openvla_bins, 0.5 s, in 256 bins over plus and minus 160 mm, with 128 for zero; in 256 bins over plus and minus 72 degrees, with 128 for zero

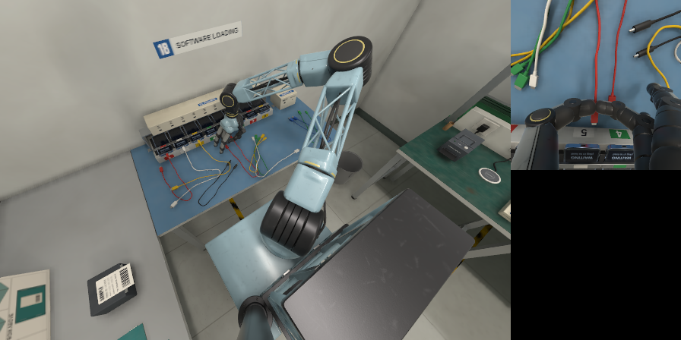R -124 -168 1028, -6 56 82, -80 47 -38, 0, tips 0 -11 158, 30 95 176, 0 8 160, -30 95 176. Base. Camera 1631, 0 -53 -85

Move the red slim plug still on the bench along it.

90 165 111 127 121 116 0 128 128 128 128 127 129 128 128 128 128 128 128 128 128 128
